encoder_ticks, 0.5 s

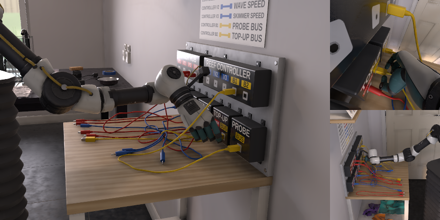R joints 28 31 61 -18 -79 119, 485 -637 45, 40 -27 -88, -50 -87 3, 11, tips 16 29 107, 18 65 109, 6 45 64, -10 43 57, -22 41 52. Torso joints 365. Base. Camera -251 -1156 373, 69 68 -26, 70 -71 1
2363,2404,2741,1839,1153,3405,11,16,29,107,18,65,109,6,45,64,-10,43,57,-22,41,52,365,0,0,2048

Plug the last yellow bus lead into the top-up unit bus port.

2321,2425,2842,1868,1087,3397,17,18,23,107,18,67,108,6,44,73,-10,41,64,-22,40,58,365,0,0,2048
